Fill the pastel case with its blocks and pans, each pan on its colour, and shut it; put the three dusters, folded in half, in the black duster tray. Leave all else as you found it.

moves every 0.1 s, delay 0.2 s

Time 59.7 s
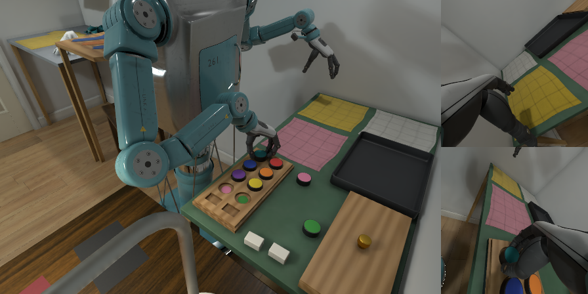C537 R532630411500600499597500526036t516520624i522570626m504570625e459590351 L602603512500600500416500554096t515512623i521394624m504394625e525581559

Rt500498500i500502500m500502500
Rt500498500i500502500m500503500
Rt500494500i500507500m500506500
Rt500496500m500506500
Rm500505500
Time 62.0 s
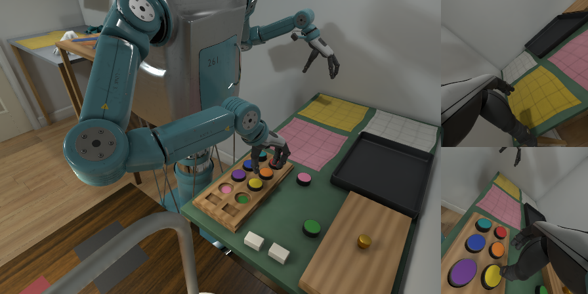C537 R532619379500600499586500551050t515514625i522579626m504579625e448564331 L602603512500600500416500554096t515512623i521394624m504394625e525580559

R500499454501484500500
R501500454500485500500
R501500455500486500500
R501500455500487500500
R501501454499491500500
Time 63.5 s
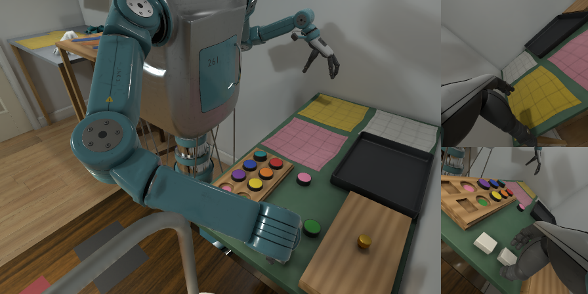C537 R531633329500600500560500580050t515514625i522579626m504579625e457565332 L602603512500600500416500554096t515512623i521394624m504394625e525580559

R500502500
hold
hold
Rt500503500i499497500m500498500
Rt500506500i499495500m500496500
Ri500494500m500496500
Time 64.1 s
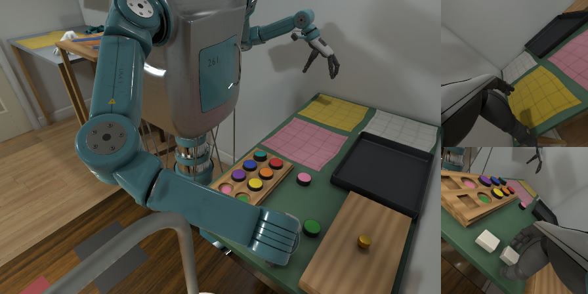C537 R532634330500600500560500580049t515515625i521579626m504579625e457565332 L602603512500600500416500554096t515512623i521394624m504394625e525580559

Rt500505500i500494500m500496501
Rt500504500i500494500m500496501
Rt500504500i500494500m500495500
Rt500504500i500494500m500494500
Rt500505500i500494500m500494500
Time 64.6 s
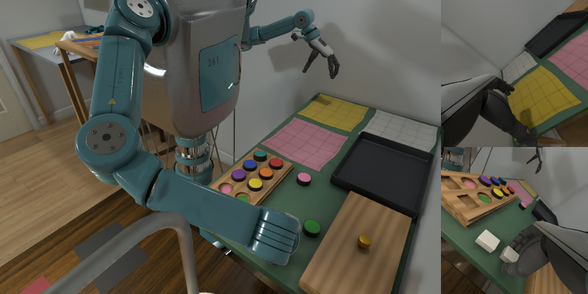C537 R532634330500600500560500580034t515522625i521569626m504572626e457565332 L602603512500600500416500554096t515512623i521394624m504394625e525580559

Rt500505500i500494500m500495500
Rt500505500i500494500m500494500
Rt500500499i500499500m500494500
Ri500499499m500494499
Rt500505499i500495499m500499499
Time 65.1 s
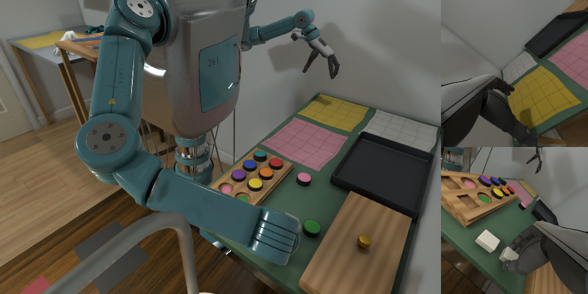C537 R532634330500600500560500580024t515525625i521563626m504564626e457565332 L602603512500600500416500554096t515512623i521394624m504394625e525580559

Rt501511498i500493498
Rt501515497i500491498m500499499
hold
Ri499491497m500496498
hold
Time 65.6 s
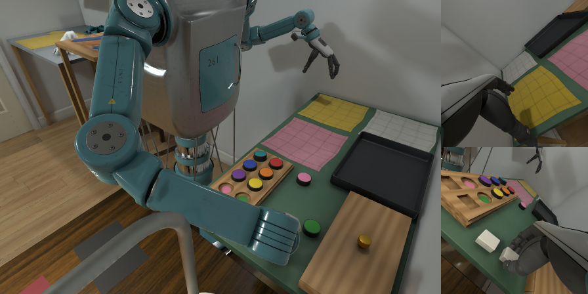C537 R532634330500600500560500580022t515527624i522562626m504564625e457565332 L602603512500600500416500554096t515512623i521394624m504394625e525580559

hold
R500497500
R500493500
R500486500e498491495
R500480501
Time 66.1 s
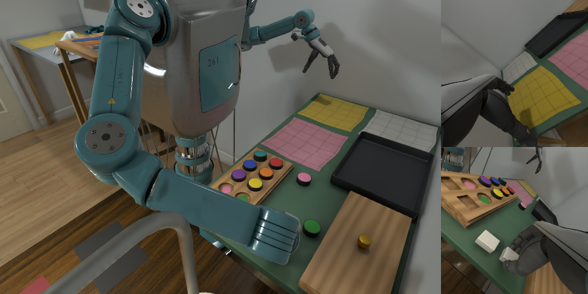C537 R531633330500600500560500580022t515526624i521562626m504564625e456565332 L602603512500600500416500554096t515512623i521394624m504394625e525580559

R497473503
R492471508501501500500
R484478518501503500500
R476490528500504501500
R471497533500504500500
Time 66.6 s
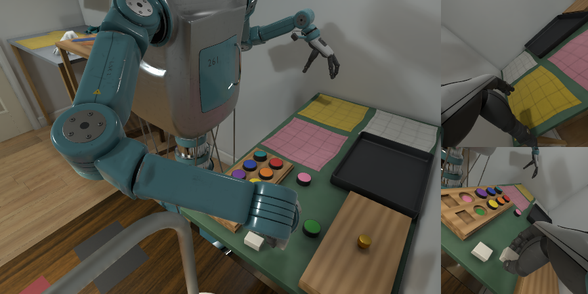C537 R528620334500600500562500579022t515526624i521562626m504564625e449558329 L603603512500600500416500554096t515512623i521394624m504394625e525580559

R470499533501504500500m500498499
R470500533501503500500
R471501533501503500500
R474504530
R478509525501501500500
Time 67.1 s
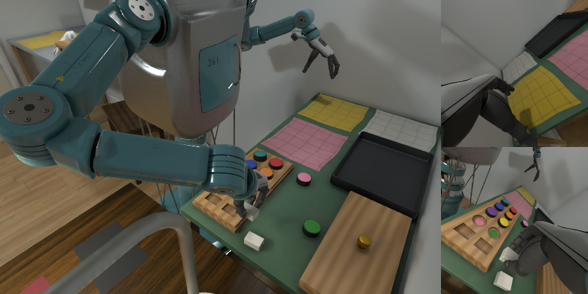C537 R513620351500600500567500574022t515526624i521562626m504564625e431551330 L602603512500600500416500554096t515512623i521394624m504394625e525581559

R486515516
R493518507
R498515502
R500510500
R500505500
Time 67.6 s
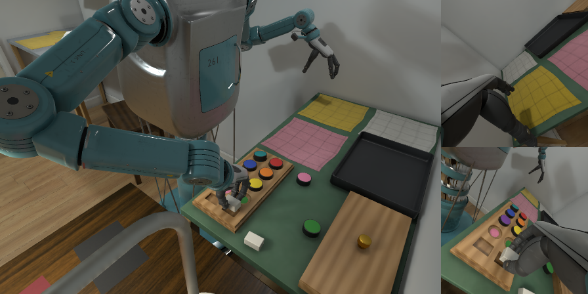C537 R506627359500600501568499574022t515526624i521562626m504564625e427550331 L602603512500600500416500554096t515512623i521394624m504394625e525581559

hold
hold
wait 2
R500500500499501500500
R500501500
R500502500499501500500
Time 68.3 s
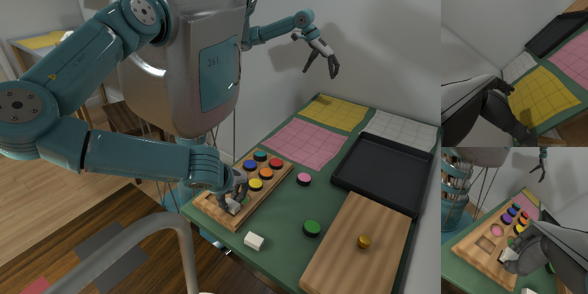C537 R506628359500600501568500574022t515526624i521562626m504564625e427551331 L602603512500600500416500554096t515512623i521394624m504394625e525581559

R500503499
R499503500
R499504500
R500504500
R500503500
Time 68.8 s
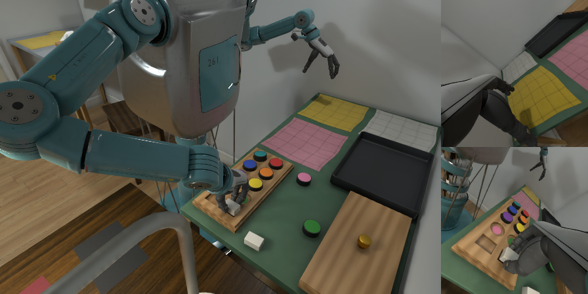C537 R506629359500600499569500573022t515526624i521562626m504564625e427551331 L602603512500600500416500554096t515512623i521394624m504394625e525581559

R500502500
hold
hold
hold
hold
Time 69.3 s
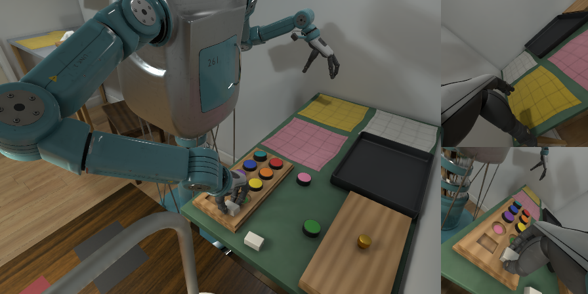C537 R506630359500600499569500573022t515526624i521562626m504564624e428552331 L602603512500600500416500554096t515512623i521394624m504394625e525581559

R501501501
Rt503512498i499490497m500498501
hold
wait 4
R500500500
Rt501513497m500499499
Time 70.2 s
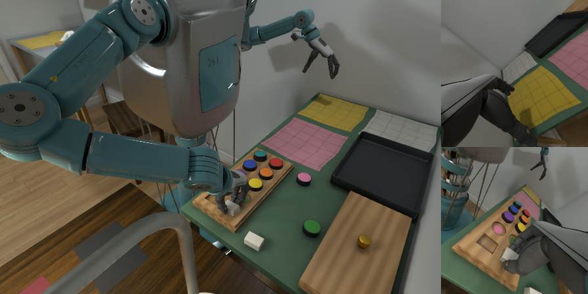C537 R506630359500600499569501573022t515526625i520562626m504563626e428552331 L602603512500600500416500554096t515512623i521394624m504394625e525581559

R500500501
R499500501
hold
hold
hold
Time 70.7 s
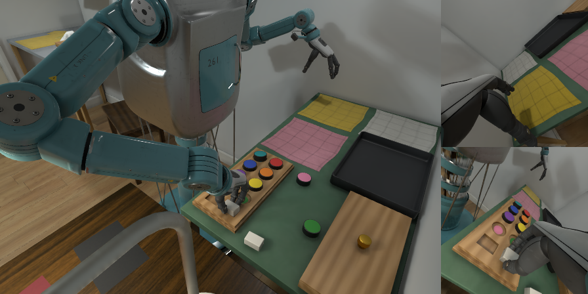C537 R506630359500600499569501573022t515526625i520562626m504564625e427552331 L602603512500600500416500554096t515512623i521394624m504394625e525581559

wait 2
Rt501507499i500495499m500499500
Rt499500500i500499500m500499500
Rt500499500i500501500m500501500
Rt500498500i500502500m500502500
Rt500498500i500502500m500503500
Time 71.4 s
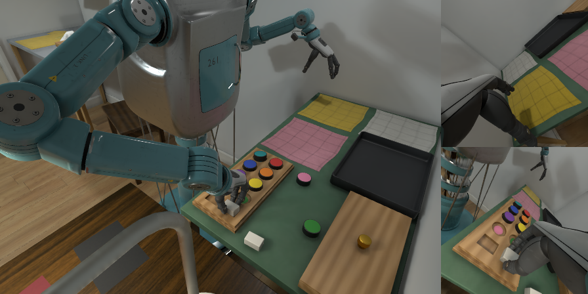C537 R506630359500600499569500573024t514524625i521563626m504564626e427552331 L602603512500600500416500554096t515512623i521394624m504394625e525581559

Rt500498500i500503500m500503500
Rt501494500i500510500m500508500
Rt501495499i500510499
Rt501497499
hold
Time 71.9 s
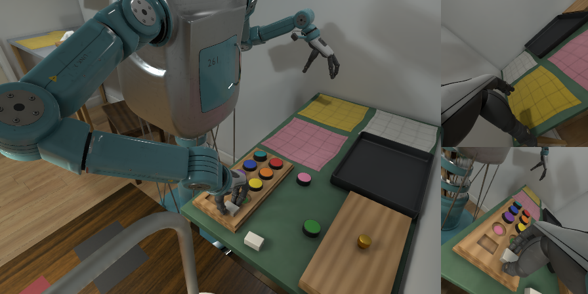C537 R506630359500600499569500573038t515519625i521572626m504572626e427552331 L602603512500600500416500554096t515512623i521394624m504394625e525581559

Rm500501500
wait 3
R500497500
R500493500
R500487500
R501483498
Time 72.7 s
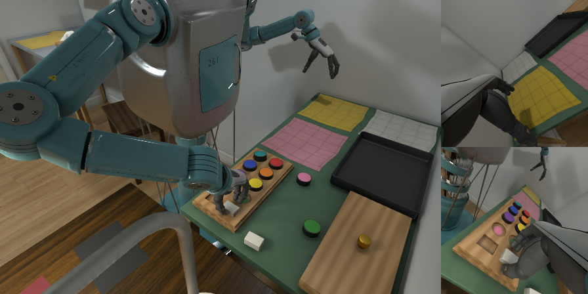C537 R506629359500600499569500573041t515519624i521575625m504574626e427551331 L602603512500600500416500554096t515512623i521394624m504394625e525581559

R506481491501499500500
R511483482501497500500e509495496
R517490473500495500500e515503496
R521497467500494500500
R521501466500493500500
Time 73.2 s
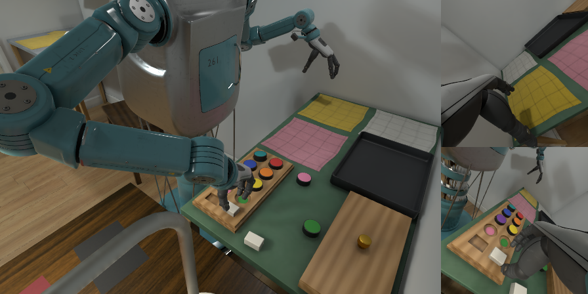C537 R510620352500600500566500576041t515519624i521575625m504574626e430549330 L602603512500600500416500554096t515512623i521394624m504394625e525580559

R520503467500493500500
R515511476
R510519485500498500500
R504520493
R501517498
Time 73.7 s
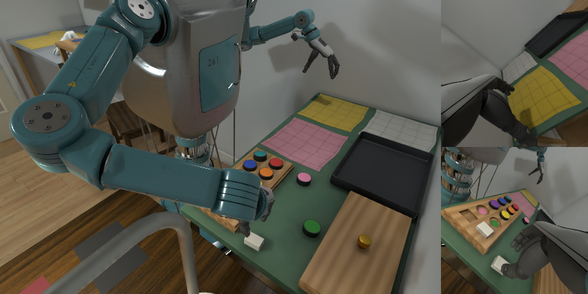C537 R519625338500600501558499581041t515519624i521575625m504574626e441557329 L602603512500600500416500554096t515512623i521394624m504394625e525580559

R500515500
R500513500
R500510500
R500507500
R500504500
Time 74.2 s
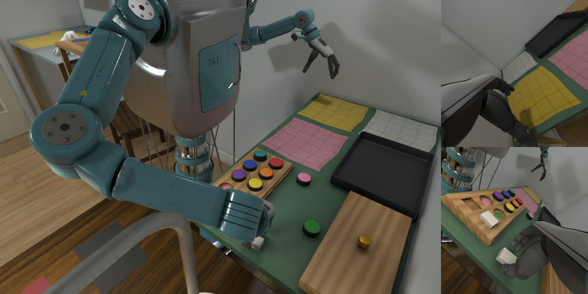C537 R519632337500600501558499582041t515519624i521575625m504574626e443560330 L602603512500600500416500554096t515512623i521394624m504394625e525580559

hold
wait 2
Rt500505500i500496500m500494499
hold
Ri501496500m500495500
Rt500503500i501496500m500496500
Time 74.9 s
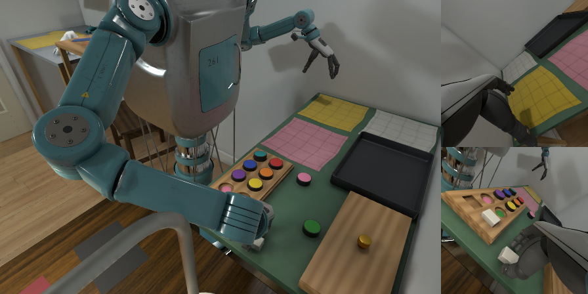C537 R519633337500600501558499581036t515521624i521573625m504572625e443561330 L602603512500600500416500554096t515512623i521394624m504394625e525580559

Rt500503500i500496500m500496500
Ri500496500m500495500
Rt500503500i500496500m500495500
Rt500503500i500496500m500495500
Rt500499500i500496500m500501500
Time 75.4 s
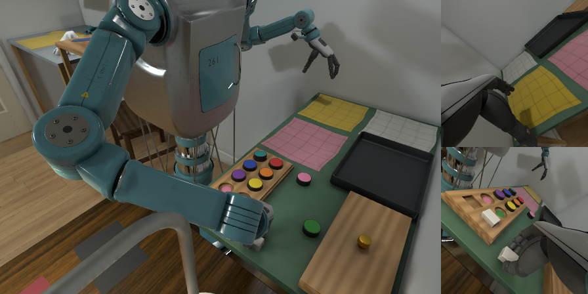C537 R519633337500600500558499581026t515525624i521567625m504565625e443561330 L602603512500600500416500554096t515512623i521394624m504394625e525580559

Ri500496500
Rt500502500i499500500m500498499
Rt500508499i500499499m500496499
Rt501512498i500496499m500495499
Rt501512497i500494498
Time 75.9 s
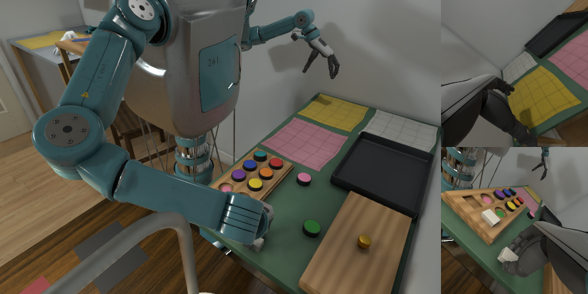C537 R519633337500600500558499581024t515525624i521564625m504564625e443561330 L602603512500600500416500554096t515512623i521394624m504394625e525580559

Rm500495498
Ri500493498
Rm500494498
hold
hold
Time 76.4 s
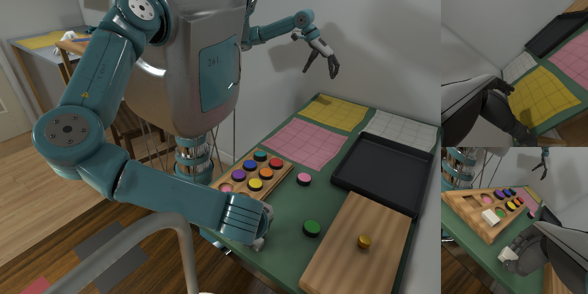C537 R519633337500600500558499581022t516527624i521563625m504563625e443561330 L602603512500600500416500554096t515512623i521394624m504394625e525580559

R500497500
R500493500
R500486500
R499480501
R497473504500501501500
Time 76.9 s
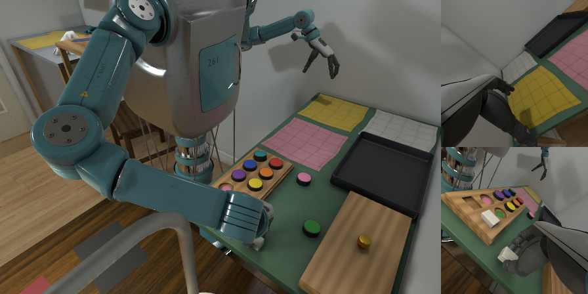C537 R519631337500600500558500581022t516526624i522563625m504563625e443560330 L602603512500600500416500554096t515512623i521394624m504394625e525580559

R493471509
R485479519
R477490529500501500500
R472497534
R472499535
